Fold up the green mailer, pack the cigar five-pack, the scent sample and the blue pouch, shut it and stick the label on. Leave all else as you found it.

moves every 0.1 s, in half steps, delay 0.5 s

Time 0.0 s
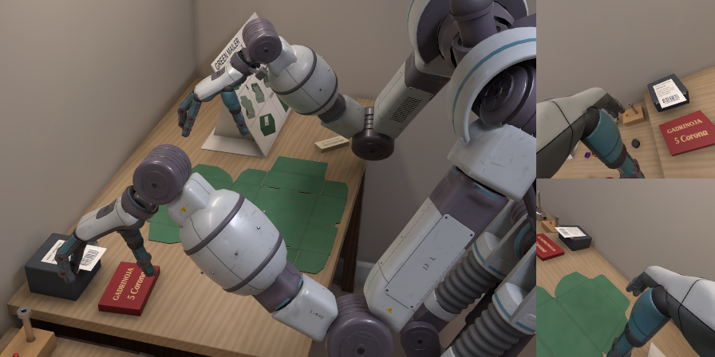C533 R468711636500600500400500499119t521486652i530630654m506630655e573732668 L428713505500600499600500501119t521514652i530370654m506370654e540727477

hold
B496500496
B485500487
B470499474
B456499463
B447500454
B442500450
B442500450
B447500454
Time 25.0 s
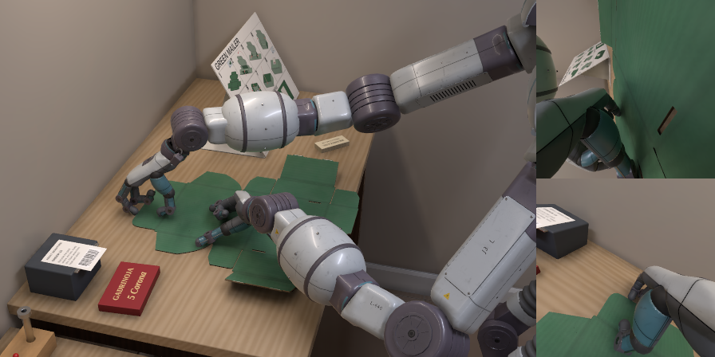C533 R428755607505599485402508520027t524528634i524596637m509554593e564692633 L468755594418556514484501401082t514512651i518373653m508446590e568720468

R521468494i503478493 Lt507494503i504503502
R527466491i503476492 Lt507493503i504504502m500500497
R533470492i503474491 Lm500500496
R532478494i504474491 Lt507494502i504502501
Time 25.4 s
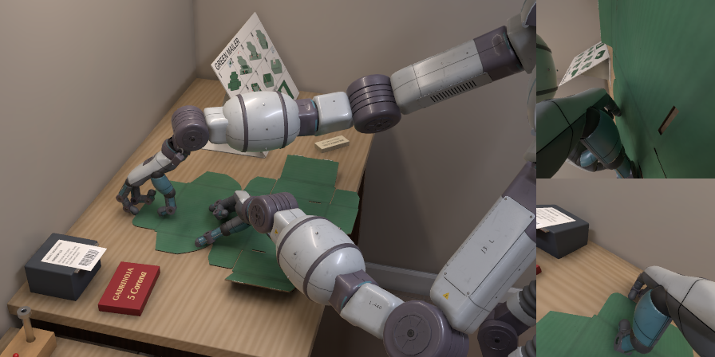C533 R429755607505599485402508520028t524528634i524598637m509554593e564693634 L467755594418556514484501401083t514513651i518374653m508446591e567720468

R506494505i503480494 Lt507495502i504501501m500500498
R471502517 Lt507496502i504501501
R464496514i498510505 Li504501501m500500501
Ri497516507 Lt507497502m500500502
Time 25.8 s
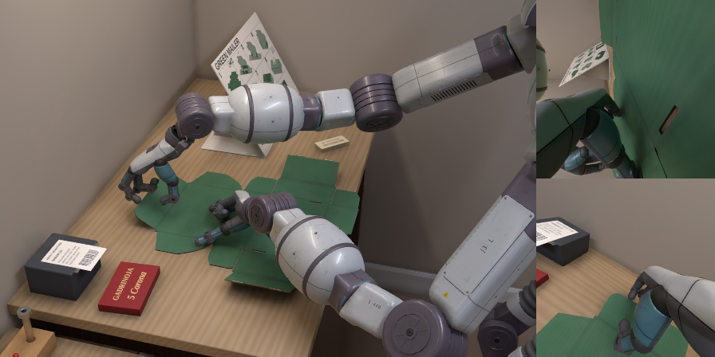C533 R432745607504599485402507520026t524528634i524595635m509554593e566694638 L467755594418556515483502401082t514513651i518375654m508446589e567719468

R497504501 Li504501501m500500503
Ri499507502 Lt508496502i504503502
R495504502 L495520497t508497502i504502502m501500500
R490510511503502495500t500496499i499505500 L495496497m500500499
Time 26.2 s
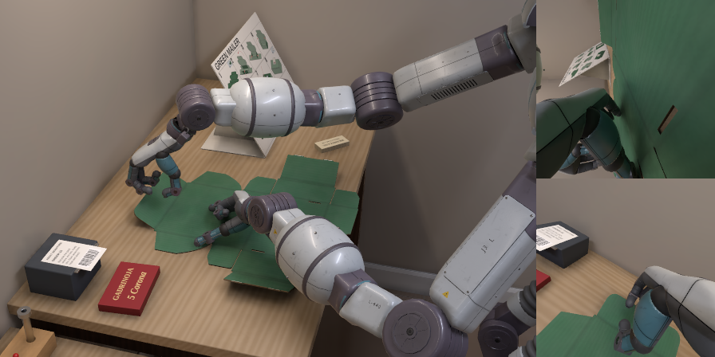C533 R432741608505599485402508520014t524528634i528572628m509554593e566694640 L467755594418556515483501401082t514512651i518373653m508446586e567719468

R486512520504504491500t499493505i498507505 L497468496
R486512524504506491500t497490511i497510511 L520460486t506499501
R490512524504506491500i498505509 L549466473498500499500t501501500i500498500m500500505
R491510522504504491500t498497505i499503505 L578484460498502499500i500497499
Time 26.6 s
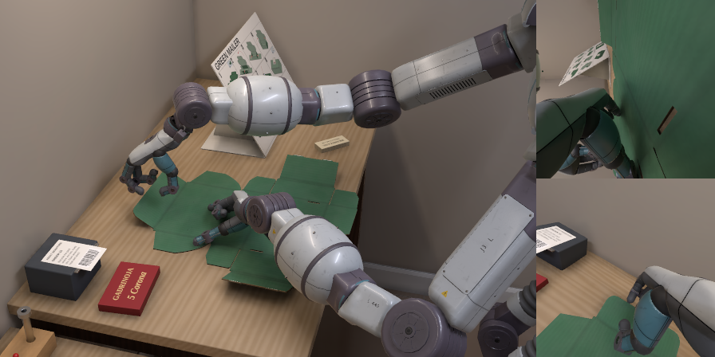C533 R431741608506599485402509520022t524528634i525588635m509554593e565692639 L466755594418556515483501401082t514512652i518373653m508446589e566719468

R492510521504504491500t500499502 L589496455500502500500
R499516520504504491500 L592506449500502500500t500501500
R505522518504502491500 L591506451500504500500
R509522518504500491500 L590504453
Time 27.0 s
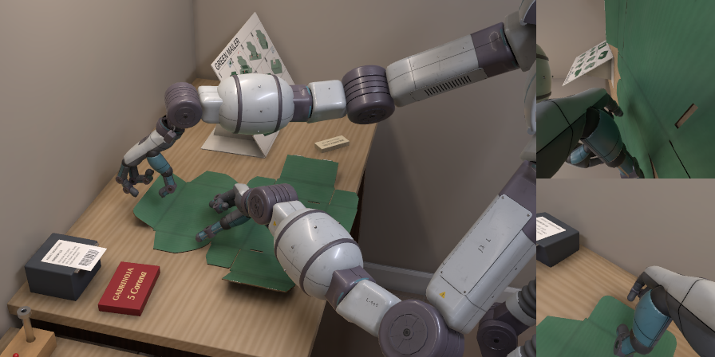C533 R428744613511598487404514524036t522519641i523598643m509554593e562688636 L469749592419557514484500401078t521510653i521376655m508446588e566718466

R513520515506500492500 L584506456500502500500
R522516509505502494500 L559520471
R532510502504502497500 L527534486
R538498499504500506500e543558557 L506540496
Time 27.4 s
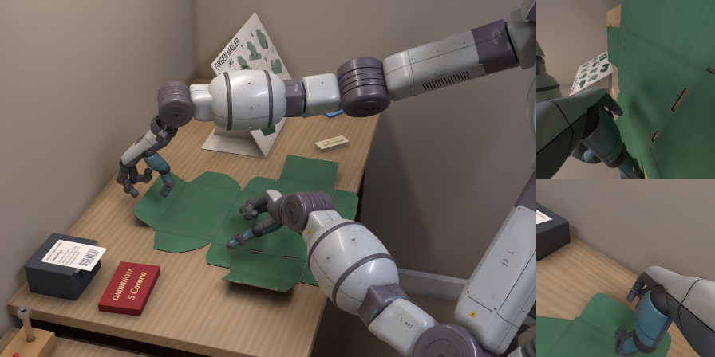C533 R428746617518598489406520527039t522517645i522599646m509554593e557681632 L488747582419557515482500402081t521511653i521373654m508446593e577718452

R541482493506500514500e554564567 L499540502
R546470487506500519500e558564564 L499526502t501500500
R552470481505500518500i500500501 L501520498t504499501
R556478481503500513500 Lt507499501i504500500
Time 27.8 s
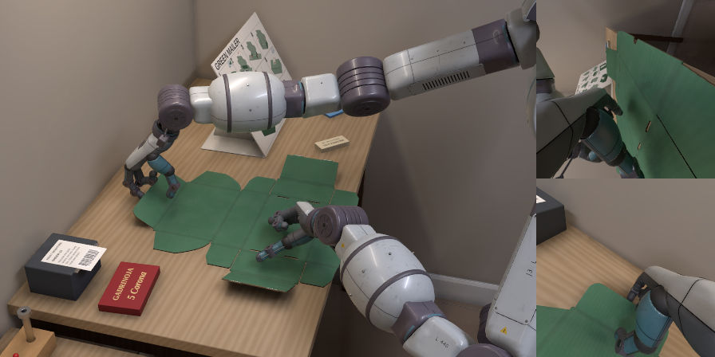C533 R432749619523597492407524528039t522517645i522599646m509554593e557681632 L503750575419557516480500402081t521511653i521373654m508446593e589717440

R556486481 Lt509499501i506500501
R537496487i500492499 Lt510498501
R515502492i501488499 Lt511498501i507500501
Ri501488499 L498518499t512498502i507500501
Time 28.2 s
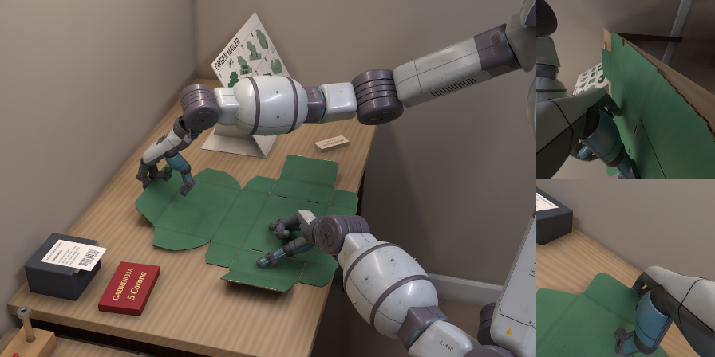C533 R441744618511599497405512529040t522517645i522602646m509554593e568694645 L504754575419556517480501402082t515512652i518373653m508446593e592719441

Ri501489499m500500501 Lt512498502i507500501
Ri501490499 Lt514497502i508501501
Rt501501498i501494499 L500518500497500496500t514497502
R496506498t502504492i500498500 Lt515497502
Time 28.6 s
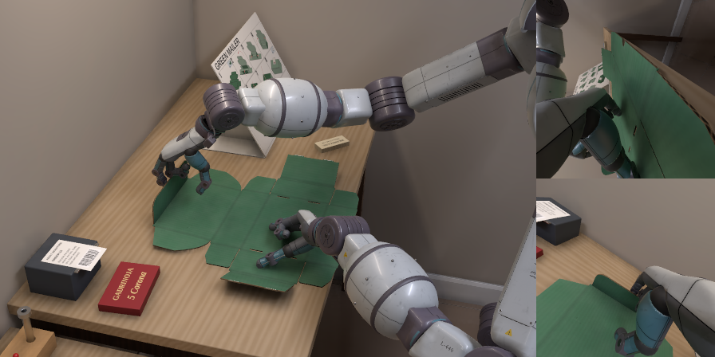C533 R450741615506600498405507530042t522517645i521605647m509554592e577702652 L504754575419556517480501402082t516512652i518373653m508446593e592719440

R494512499500498500500t502504491i500500501 Li508501501
R494514499t501504492 Lt515496502
R494514499t500504495i500499500 Li508502501
R493512501t500504498 Lt515496502i508504502
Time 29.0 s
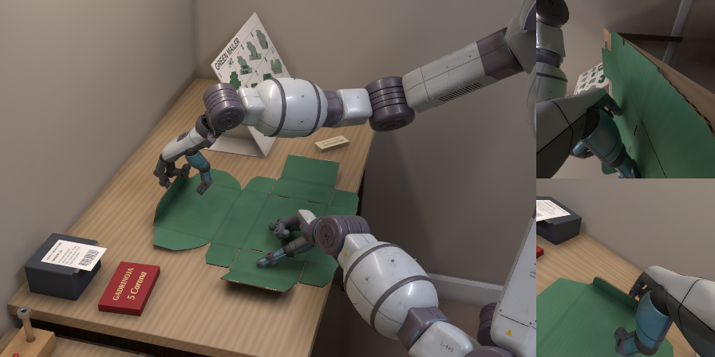C533 R450741615507600498405507530039t522517645i522599646m509554593e577702652 L504754575419556517480501402082t518512652i520373653m508446593e592719441

R493510501t500503499 Lt515496502i507506503
R494508499 Lt515496502i507509504
R494506499 L501524498t515495502i507510503
R493506501 Li507510503
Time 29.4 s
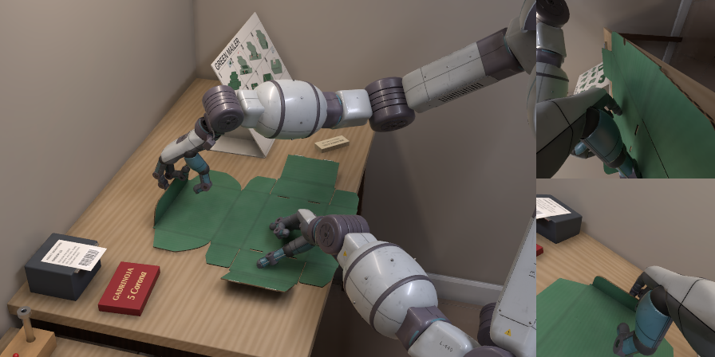C533 R449743616507600498405507529035t524523635i521602647m509554593e577703652 L504753575419556517480501402082t519512652i521372653m508446593e591719440

R493508501 Lt516494502i507510503
R493508501 Li507511503
R493508501t500498503i501495500m500500499 Lt516494502i507512503
R493508501t500502502i501490499m500500496 Lt516493502i507513504
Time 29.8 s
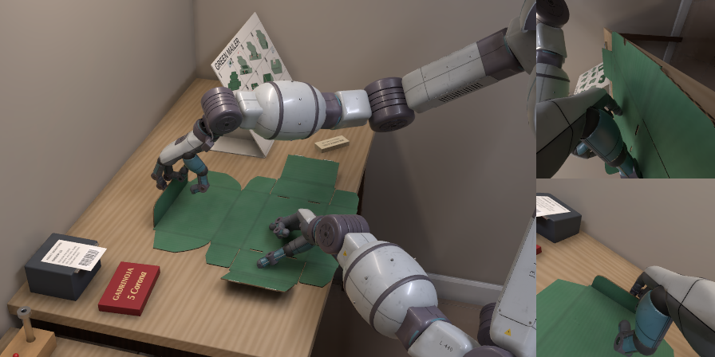C533 R449744616507600498405507529031t524526633i522602647m509554593e577702651 L504753575419556517480501402082t520512652i521374654m508446593e591718441

R493508501t501506501i502485498 Lt517492502i507514504
R493508501t501509499i502484497m500500496 Li507515504
R494508499m500500496 Li507515504
R494506499i501491498m500500496 Lt517491503
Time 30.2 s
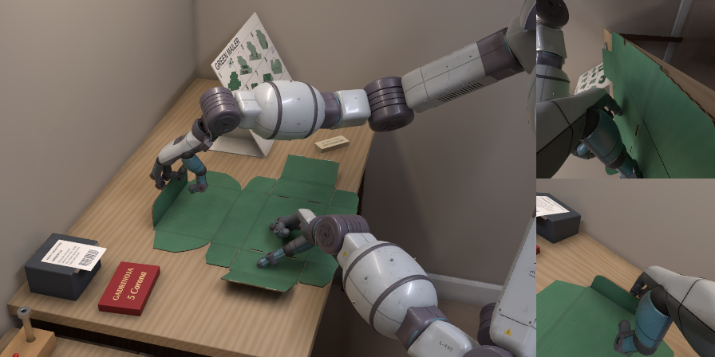C533 R448744616506600499404507529031t524526633i522601647m509554593e576702651 L504753575419556518479501402082t520513652i521374654m508446593e591718440

R494504499m500500496 Lt517490503
R494504499m500500496 Lt517489503
R494504499t501503496i502494492m500500496
R494504499t500504496i502494491m500500496 Lt517489503
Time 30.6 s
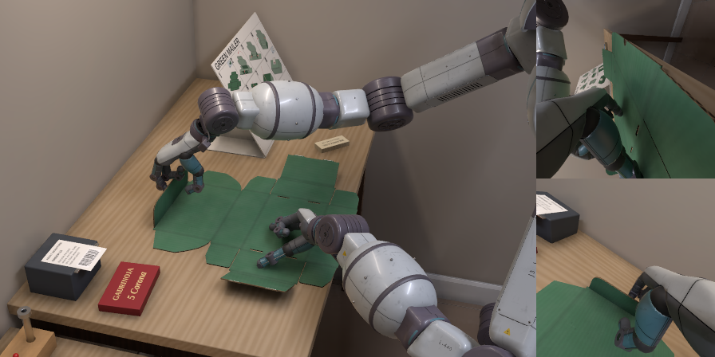C533 R447744617507600498405507529019t525533635i523590646m509554588e576702650 L504753575419556518479501402082t521514652i522375654m508446593e591718440

R492504498i502495491m500501497 Lt517489503
R494506499t500509498i503488491 Lt517488503
R494504499t500511498i502489494m500501499
R494504499
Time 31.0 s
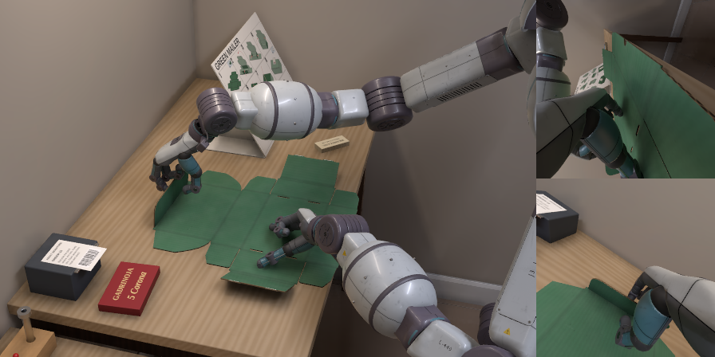C533 R446745617507600498405507529015t525535634i524587645m509554583e575701650 L504753575419556518479501402081t521513652i522376654m508446593e591718440

R494504499i500495499 Lt517488503
R496506500t501503500i501496499
Rt501503500i501495499 Lt517487503
Rt500504500i501494499
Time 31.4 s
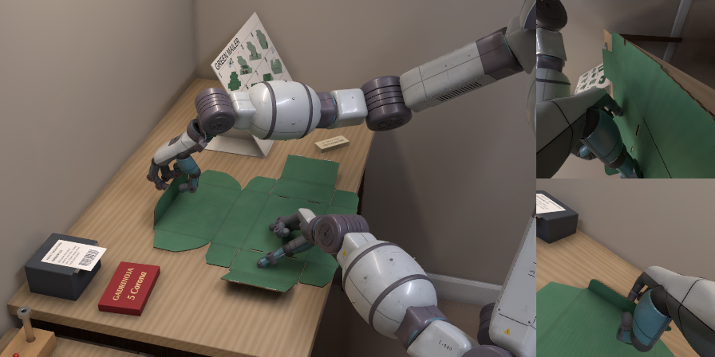C533 R445745617507600498405507529004t525543630i526579633m509555579e574701649 L504753575419556518479500402081t521513652i522376654m508446593e591718440

Ri501493498
Rt500504499i501492498
Rt500505498i501491497
Lt516486503
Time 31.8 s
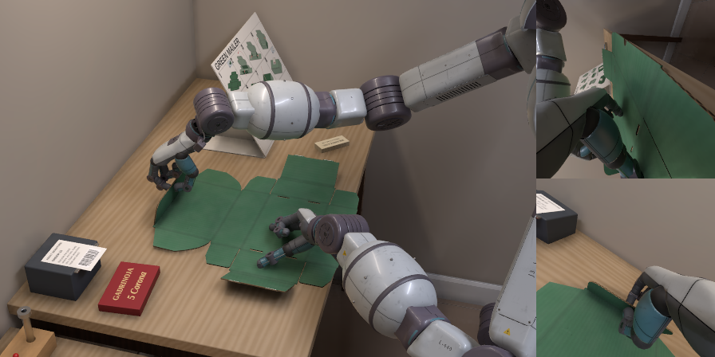C533 R444745618507600498405507529000t525550629i527575632m509556578e574700649 L504753575419556518479500402081t521512652i522376654m508446593e591718440

Ri502491496
Rt501505498
Lt517486503
Lt517487503
Lt517488502
Lt516489502
R501486498498500504500 Lt516490502i506514503
R504458497496502509500 Lt516491502
R514428494492500516500e523506536 Lt516492501i506514503
R527408491490500520500t500505498i501490496e533510547 Lt516494501
R542400487489500522500 Lt516494500
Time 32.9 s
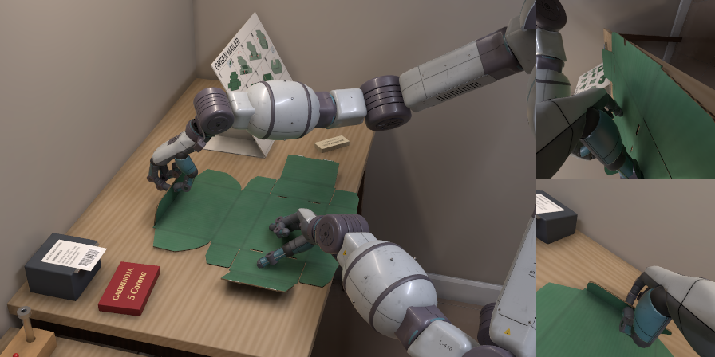C533 R444745618507600498405507529000t525552630i528574634m509556578e574700649 L504753575419556517479500402080t521512652i522376655m508446593e591718440

R553404484489498523500t500506497 Lt516494501
R563410480489496526500
R571416477489496526500t501507496i502490495
R581426475489496528500e566534539
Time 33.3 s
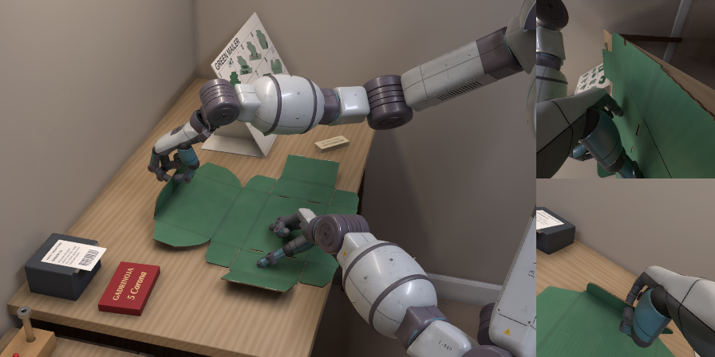C533 R445736617499600496404501529000t525552631i528574634m509556578e577701653 L504753575419556518479501402081t521513652i522377654m508446593e591718440

R589436473490496529500e574536536 Lt517494501
R596450472490494529500e582542529 Lt519495501
R602460470489492528500e588546525
R604474469489492528500e599548522
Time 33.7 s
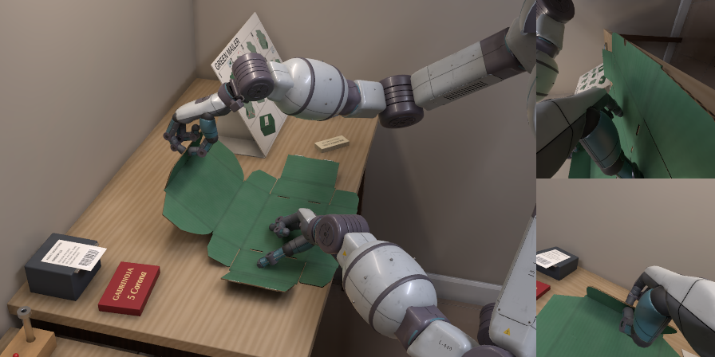C533 R456714613480597489405484529000t525552631i527573634m509556578e587707663 L504753575419556518479500402081t521513651i522377655m508446593e591718440

R607482468489492528500t500509495e607548517
R609494469489490528500e621548513
R609506469490488529500e633546510
R606518470490488529500e646542503
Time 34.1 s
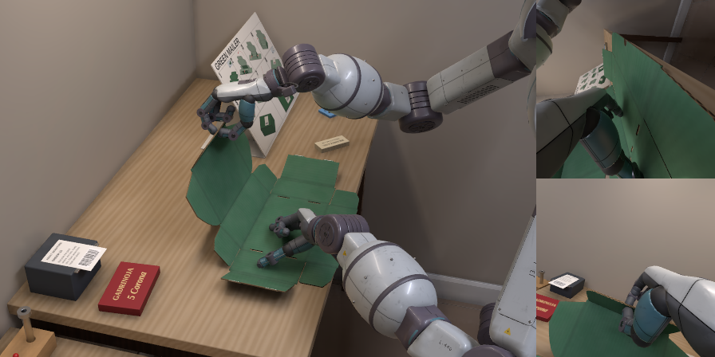C533 R474699607459590482410465527000t526551632i527572634m509556578e603715670 L504753575419556518479500402080t521513651i522377655m508446593e591718440

R605528472490488529500e656538496 Lt519495501
R600538473490486529500t502511493i501492497e656524501 Li505513503
R590546475491486527500e655514494 Lt518494501
R582552478490486524500e655512471 Lt517494501
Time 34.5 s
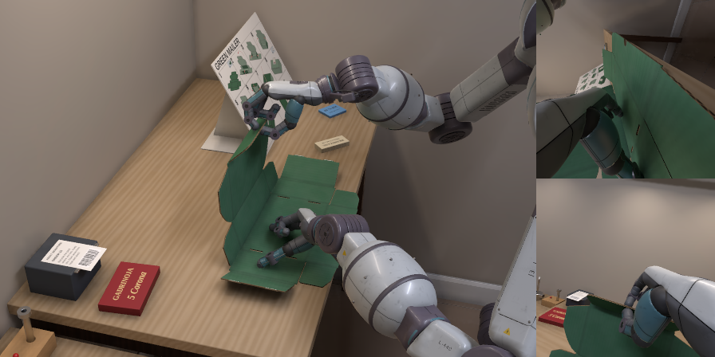C533 R497694600443578474418448525000t525550633i527572634m509556577e625725673 L504753575419556518479500402081t521513651i522378655m508446593e591718440

R579558481491488522500t503513491e654510453
R569560483495488520500e634504454 Lt516494501
R540540491e579498474 Lt515494501
Re528496494
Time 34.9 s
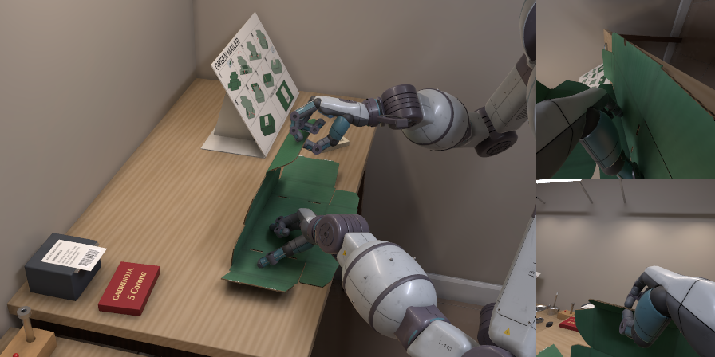C533 R520698592430563466429432521000t524549634i527571634m509556577e656733673 L504753575419556518479500402081t521513651i522378655m508446593e591718440

R496506505496496500500 Lt514495501
Lt513495501
Lt512495501
Rt505513490i501494497 Lt511495501
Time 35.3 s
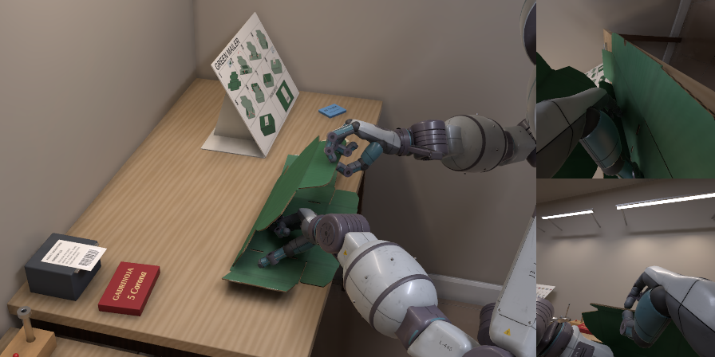C533 R537709587423549459440422518000t522549635i527570635m509556577e687735664 L504753575419556517479500402080t522512651i522378655m508446593e591718440

hold
Lt510495501
Li506513503
Lt509495501
